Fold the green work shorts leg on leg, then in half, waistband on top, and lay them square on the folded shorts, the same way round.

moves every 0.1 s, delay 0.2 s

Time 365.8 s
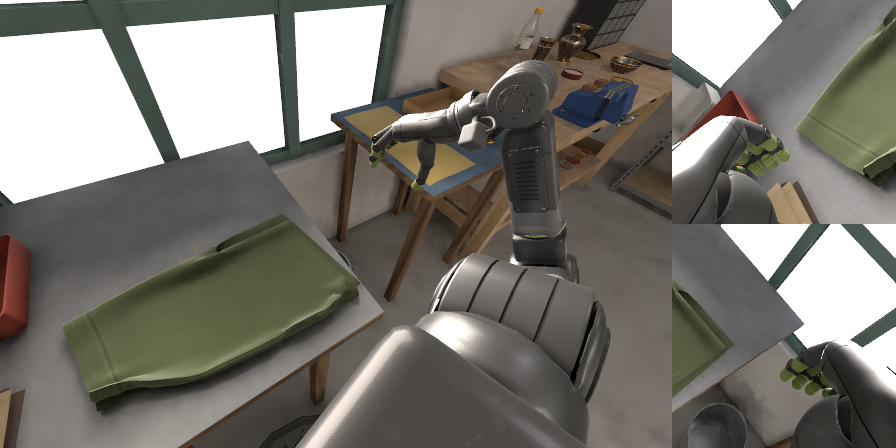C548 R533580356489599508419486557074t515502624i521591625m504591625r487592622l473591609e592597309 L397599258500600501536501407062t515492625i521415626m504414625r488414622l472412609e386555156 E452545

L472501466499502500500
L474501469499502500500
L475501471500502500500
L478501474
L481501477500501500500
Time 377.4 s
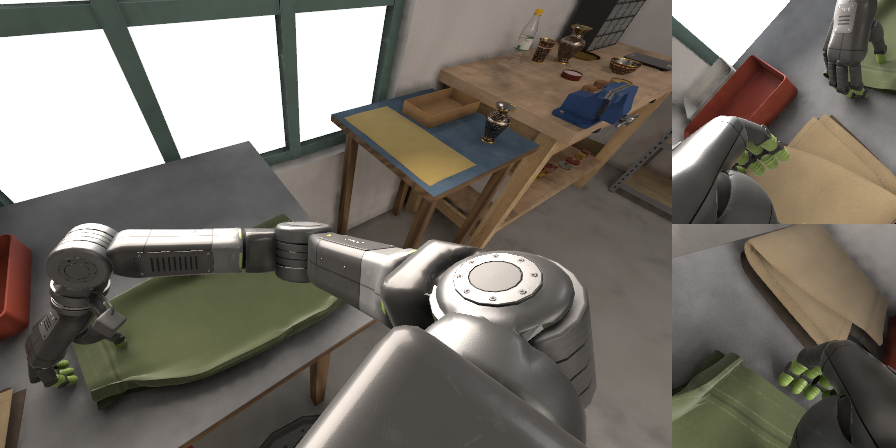C548 R404634287502600503429504430062t515508624i521585625m504586625r488586622l473588609e493598322 L377600234500600500531500405062t515491625i521415626m504414625r488414622l472412609e403594149 E452545

R504501503t502528496i500485499m500493499r500497500l500498500
R503501503t503536490i500480497m500489498r500496500l500497500
R503501502t503536487i499479495m500486498r500492500l500493500
R503501502t502523492i499484497m500487499r500490500l500490500
R503500502t500505500i500492499r500490500l500490500
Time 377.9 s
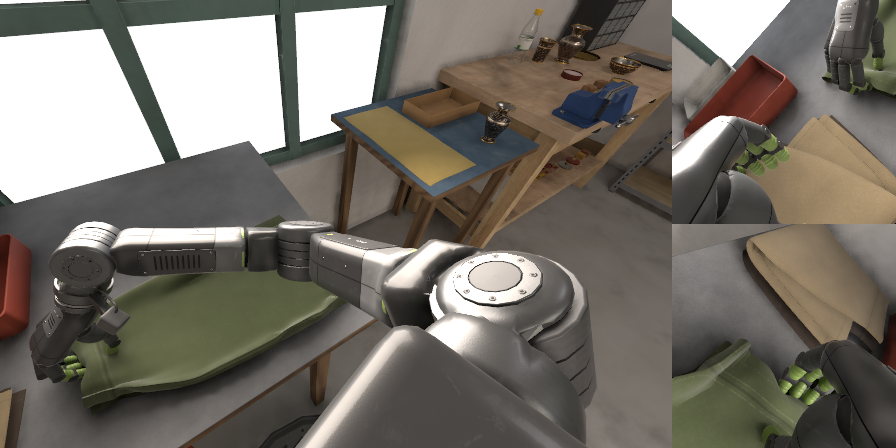C548 R405634288503600503429504430019t517538619i521569624m504576623r488579622l473581609e494598322 L377600234500600500531500405062t515491625i521415626m504414625r488414622l472412609e403594149 E452545

R504500502t499496504i500495500m500496501r500492500l500492500
R504500503t499494504r500493500l500494500
R504501503t499492504i500498500m500499501r500497500l500498500
R504501503t499488504i500501501m500500501r500499500
R504501503t499485504i500503501m500501501r500502500l500502500
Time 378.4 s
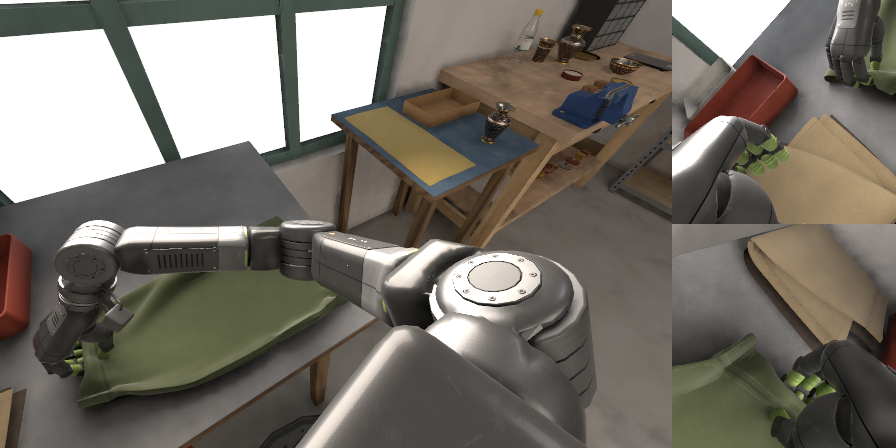C548 R406634289502600503429504430008t516542620i521564624m504566624r488566622l472568609e495598323 L377600234500600500531500405062t515491625i521415626m504414625r488414622l472412609e404594149 E452545

R504501503t499489503i500501501m500499501r500499500l500499500
R504501503t500497501m500499500r500496500l500496500
R504502504t500508498i500495499m500497499
R504502504t502521492i500488496m500494497
R504501503t504531485i500481493m501490496
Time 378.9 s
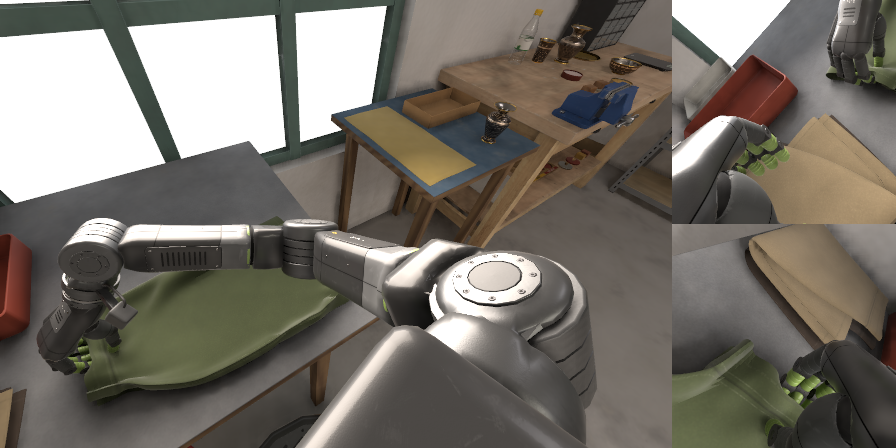C548 R407634289502600503429504430018t516534623i521566625m504566625r488565622l472567609e495598324 L377600234500600500531500405062t515491625i521415626m504414625r488414622l472412609e404594149 E452545

R504501502t504529485i500483494r500499500l500499500
R504500502i499484494m501493498r500498500l500498500
R504500502t503525486i499483493m500492497
R504500502i498481493m500491497r500497500l500497500
R504500503t504525486
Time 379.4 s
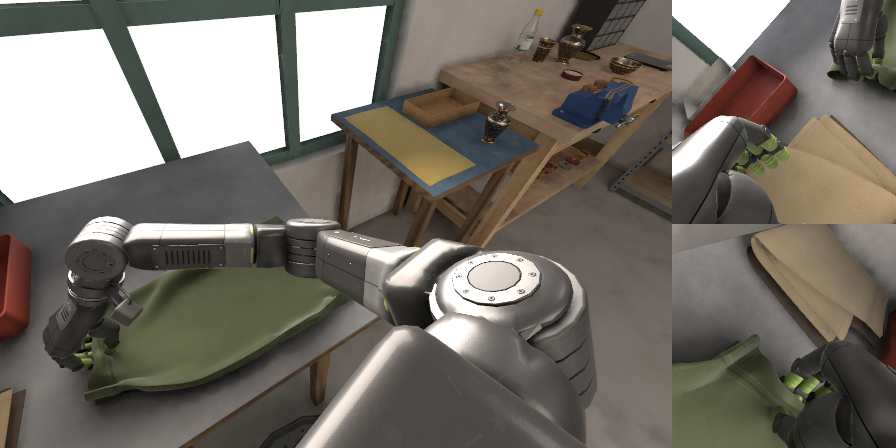C548 R408634291502600503429504430001t516546620i521561624m505562624r487562622l472563609e497598324 L377600234500600500531500405062t515491625i521415626m504414625r488414622l472412609e404594149 E452545

Rt504525485m500490497r500497500l500498500
R503500502t504526485i500480492l500498500
hold
Ri500479492m501490496
Rm501489496r500499499
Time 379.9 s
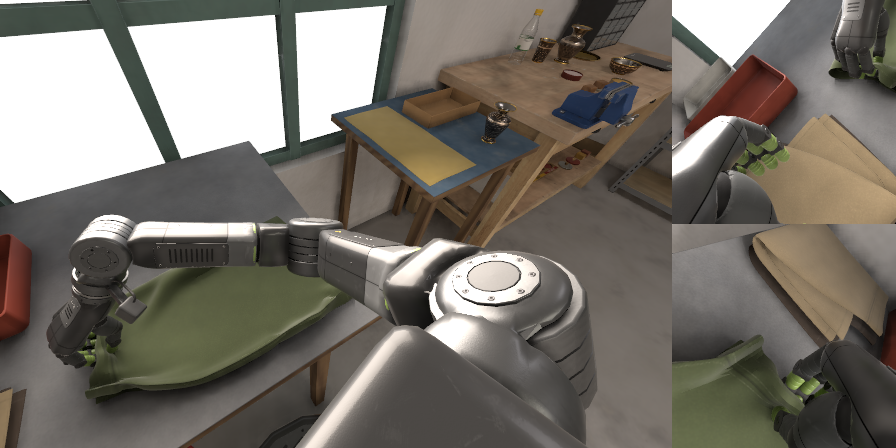C548 R409634291502600503429504430000t516547620i521562625m504562624r487558622l472560609e498598325 L377600234500600500531500405062t515491625i521415626m504414625r488414622l472412609e404594149 E452545

hold
Rt504527484r500499500l500499500
Ri499478491r500499500
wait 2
R502497501r500499500
R502493501
R503488502
R503485502m501489495r500499500
R503482502l500499500
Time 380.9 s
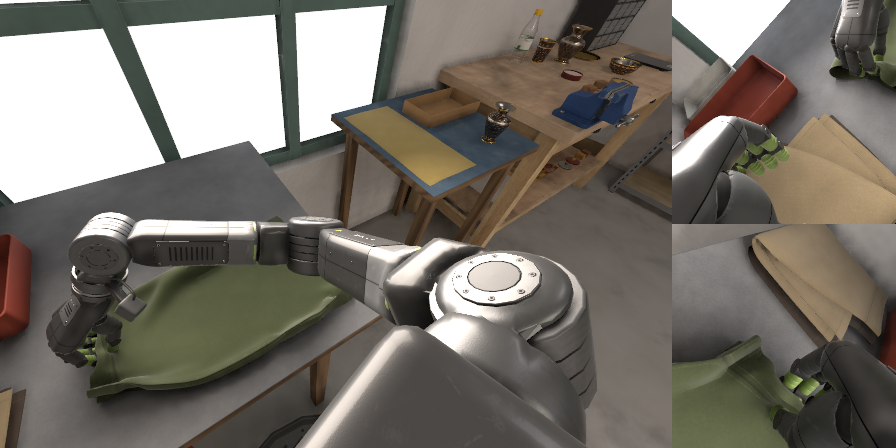C548 R410632292503600503429504430000t517546620i522561625m504561625r487557622l472559609e498597325 L377600234500600500531500405062t515491625i521415626m504414625r488414622l472412609e404594149 E452545

R503481502
R503481502
R504481503
R505481504
R505481504
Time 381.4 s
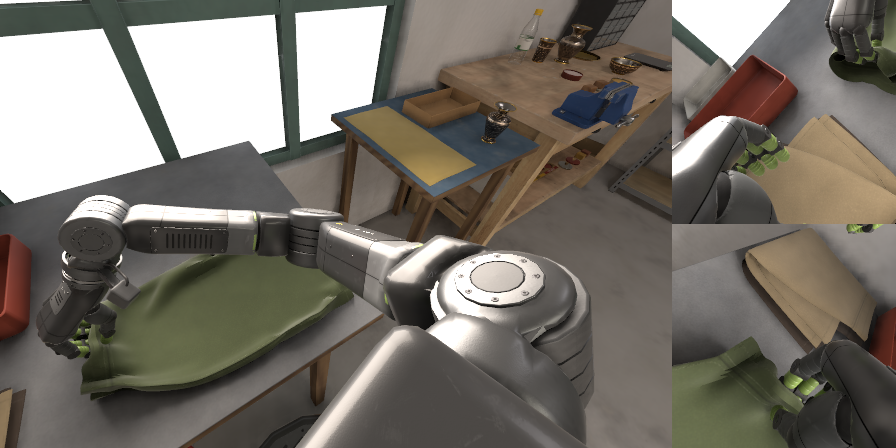C548 R410625293503600503429504430000t517546620i522561625m504561625r487557622l472558609e497595327 L377600234500600500531500405062t515491625i521415626m504414625r488414622l472412609e404594149 E452545

R505483504
R506484504
R506486504
R505489504
R503493502
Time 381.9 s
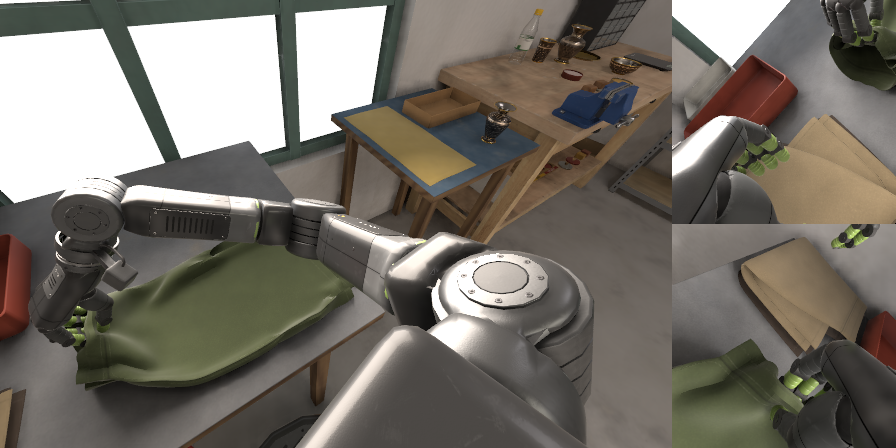C548 R413616295503600503429504430000t517546620i522561625m504561625r487557622l472558609e498591330 L377600234500600500531500405062t515491625i521415626m504414625r488414622l472412609e404594149 E452545

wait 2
R501499500
hold
R502496501
R504491503499500501500
R507486505
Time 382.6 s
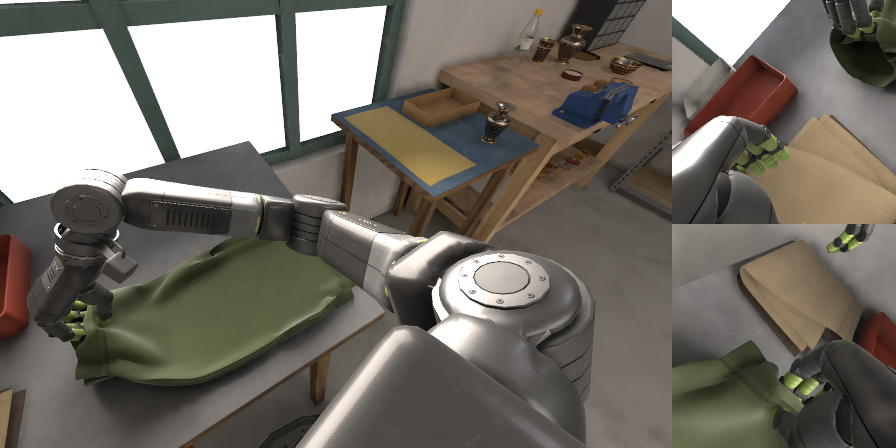C548 R413615295503600503429504430000t517546620i522561625m504561625r487557622l472558609e498591330 L377600234500600500531500405062t515491625i521415626m504414625r488414622l472412609e404594149 E452545

R508484507499500501500
R509482508499500501500
R510480510498500502500
R512479510
R513479512498500502500
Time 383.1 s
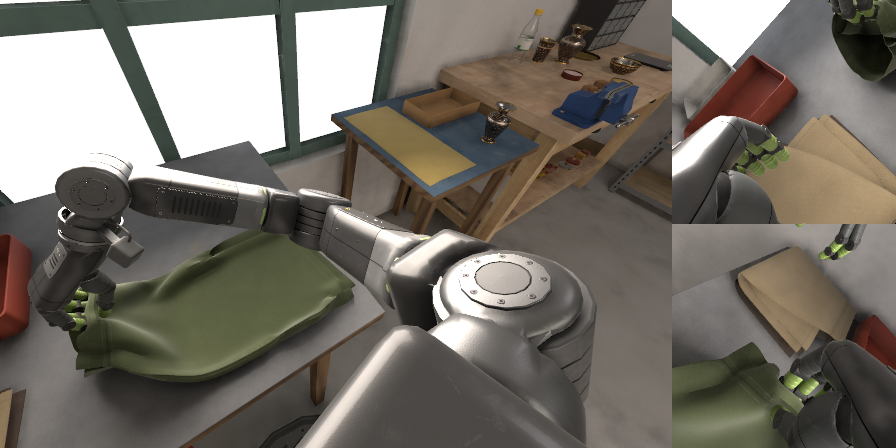C548 R416609298501600502429502430000t517546620i522561625m504561625r487557622l472558609e500589333 L377600234500600500531500405062t515491625i521415626m504414625r488414622l472412609e404594149 E452545

R514479512498500502500
R515480514498500502500
R516480515497500502500
R518480517497500503500
R519480518496500504500
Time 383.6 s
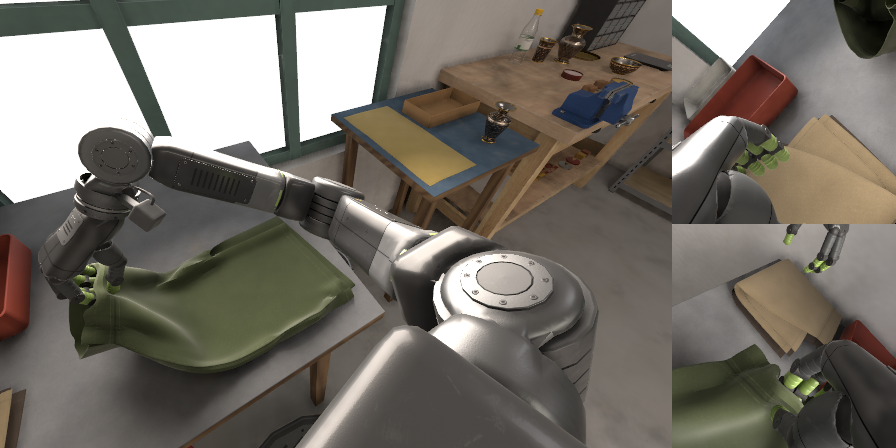C548 R421600303498600499429497430000t517546620i522561625m504561625r487557622l472558609e505587337 L377600234500600500531500405062t515491625i521415626m504414625r488414622l472412609e404594149 E452545

R521480520496500504500
R522481521496500504500
R523484521496499504500
R523487521496499504500e525498508
R522491521495500504500t503527484e527499507
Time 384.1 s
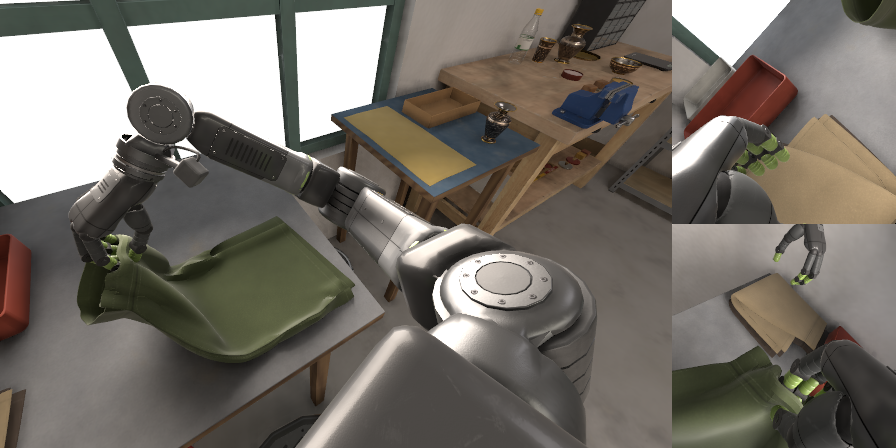C548 R430591312492599493429489430000t517547620i522561625m504561625r487557622l472558609e514585341 L377600234500600500531500405062t515491625i521415626m504414625r488414622l472412609e404594149 E452545

R522494521495500504500
R522496521495500504500
R522497521495500505500
R521498520495500505500t503527484r500499500
R520498519496500504500
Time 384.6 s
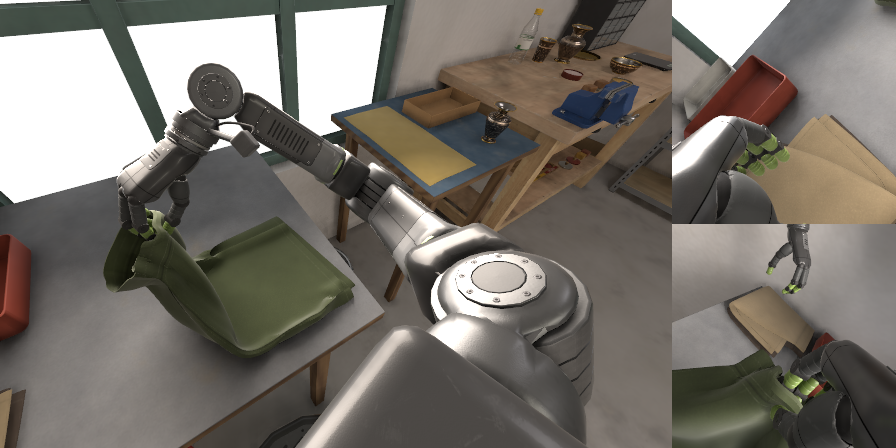C548 R440587322484598485431478431000t517547620i522562625m504561625r487557622l472558609e527585344 L377600234500600500531500405062t515491625i521415626m504414625r488414622l472412609e403594149 E452545

R519498518496500503500
R517498516496500503500
R516499515496500504500
R515499514497500503500
R514499513498500503500
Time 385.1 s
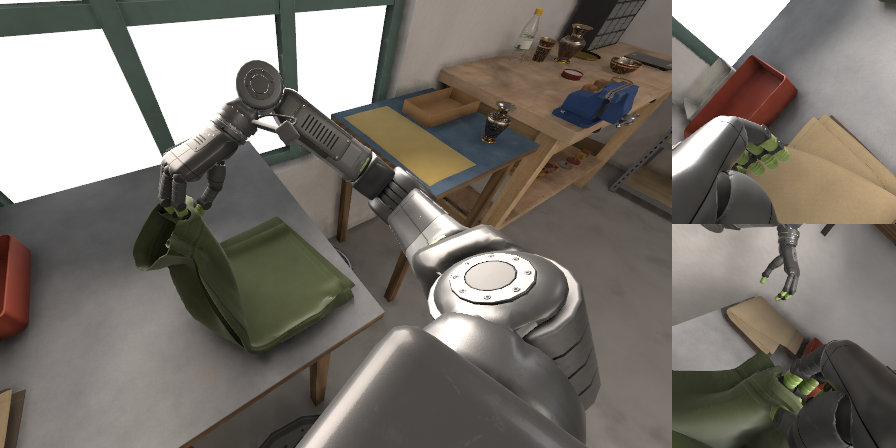C548 R449586331478595478433468433000t517547620i522562625m504561625r487556622l472558609e537587344 L377600234500600500531500405062t515491625i521415626m504414625r488414622l472412609e403594149 E452545

R510499509498500502500
R505499504
hold
hold
hold
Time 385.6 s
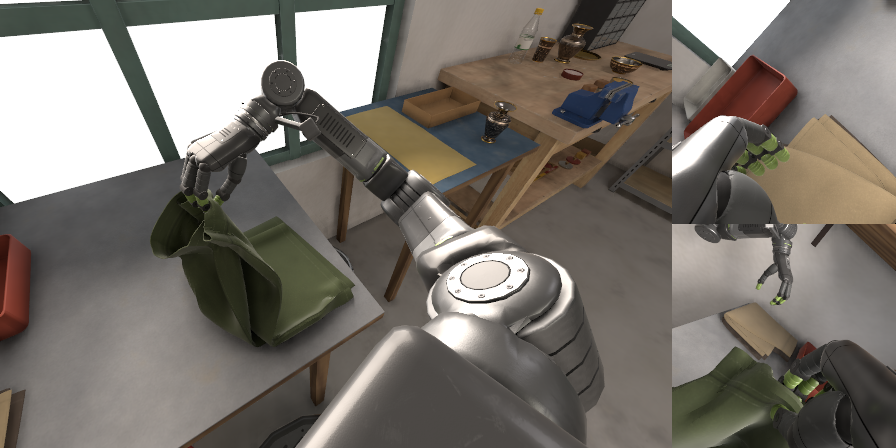C548 R454586336473593474434463435000t517547620i522562625m504561625r487556622l472558609e542588343 L377600234500600500531500405062t515491625i521415626m504414625r488414622l472412609e403594149 E452545

R501499500
hold
hold
hold
hold
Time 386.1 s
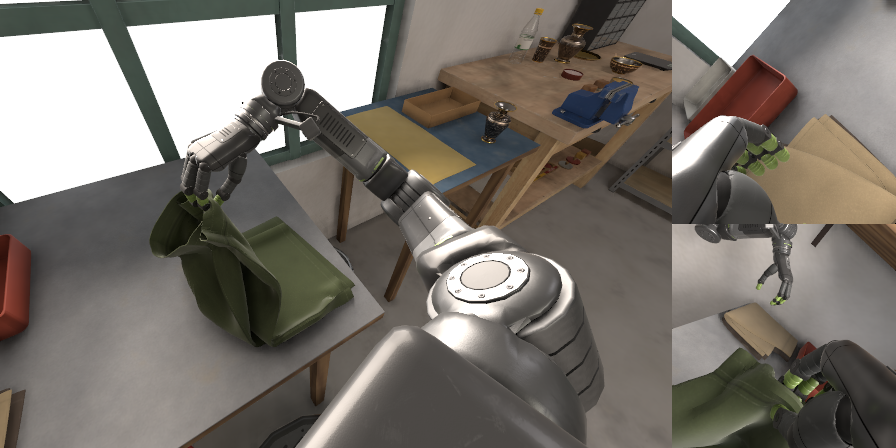C548 R454586336474593474434463434000t517547620i522562625m504561625r487556622l472558609e542588343 L377600234500600500531500405062t515491625i521415626m504414625r488414622l472412609e403594149 E452545

hold
hold
hold
R505500503499500501500
R509501507499500502500
R512502512498500503500
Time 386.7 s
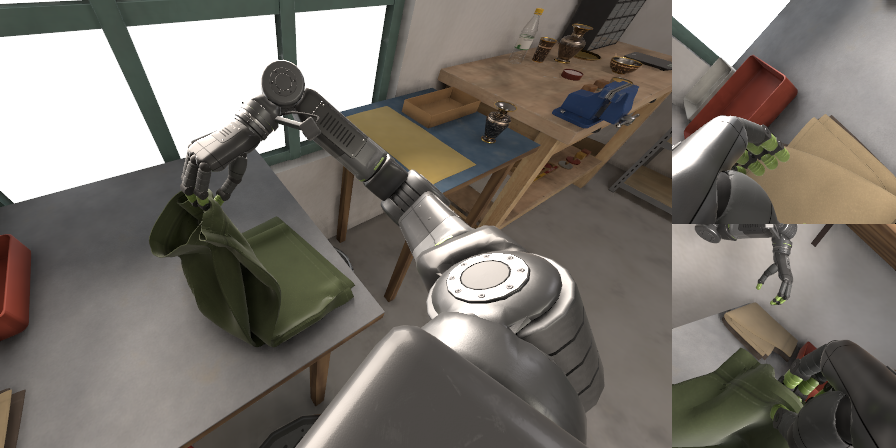C548 R454586336474593474434463435000t517547620i522562625m504561625r487556622l472558609e542588343 L377600234500600500531500405062t515491625i521415626m504414625r488414622l472412609e403594149 E452545

R513503513497500503500
R515504515497500503500
R516506515497501503500
R517507516497501503500m500488495
R518508516496501504500
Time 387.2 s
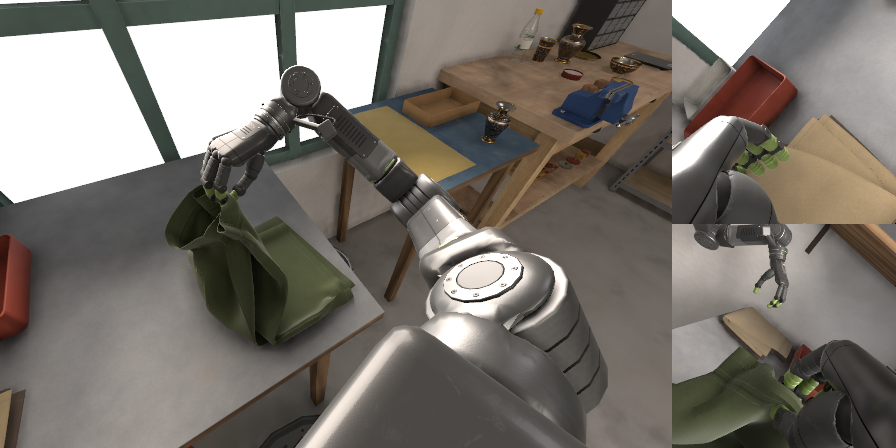C548 R460588342469590470436457436000t517547620i522562625m504561625r487556622l472558609e547589342 L377600234500600500531500405062t515491625i521415626m504414625r488414622l472412609e403594149 E452545

R518509517496500504500
R518511517496500504500t503527484i497477491
R518512517496500504500
R517513516496501504500
R517514516496501504500i502476490l500499500
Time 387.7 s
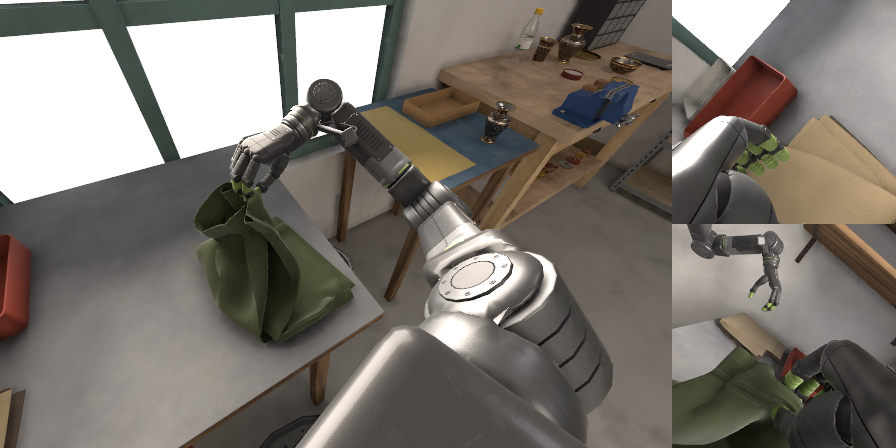C548 R468593350463586465438449440000t516548620i519563625m503561625r487556622l472558609e553591340 L377600234500600500531500405062t515491625i521415626m504414625r488414622l472412609e403594149 E452545

R516515515496500504500
R515516514496500504500
R513518513496500503500
R512518512497501503500
R511516511497501503500
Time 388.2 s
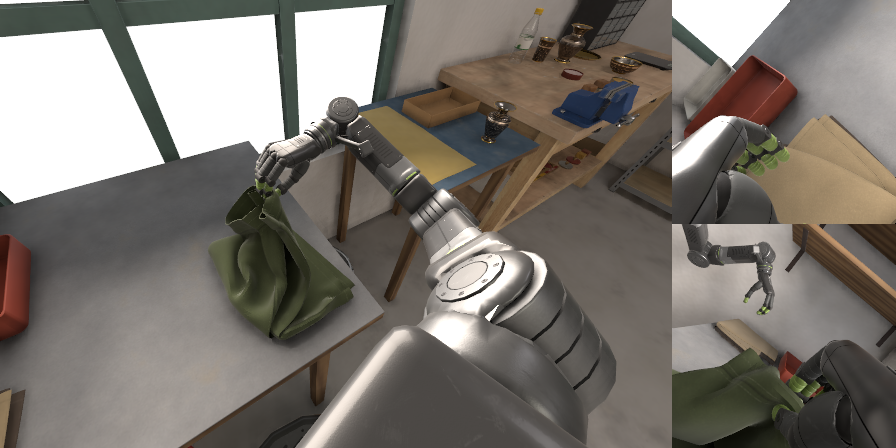C548 R475600357457580459442440445000t515548620i515563625m503561625r487556622l472557609e556594338 L377600234500600500531500405062t515491625i521415626m504414625r488414622l472412609e403594148 E452545

R511516510498500503500e501501499
R509515509498500503500i504475490
R508513507498500502500
R506511505498500502500
R504507503
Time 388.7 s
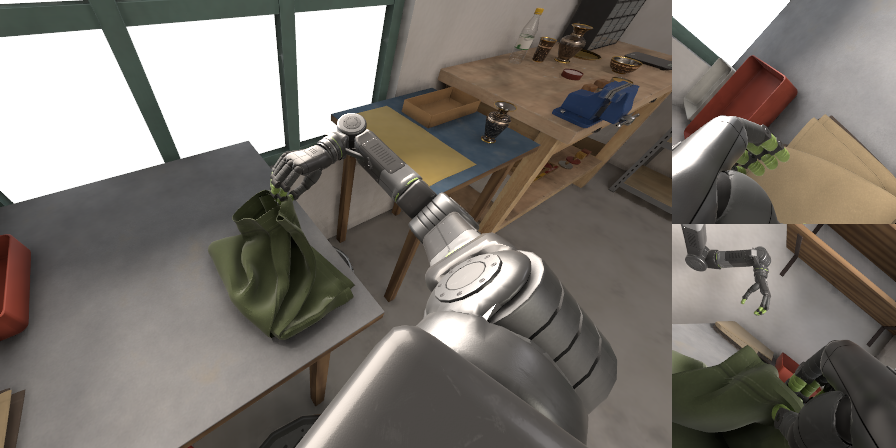C548 R480608362452576456445435448000t516548620i516563626m503561625r487556622l472557609e556595336 L377600234500600500531500405062t515491625i521415626m504414625r488414622l472412609e403594148 E452545

hold
hold
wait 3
R499498500
hold
R499499500
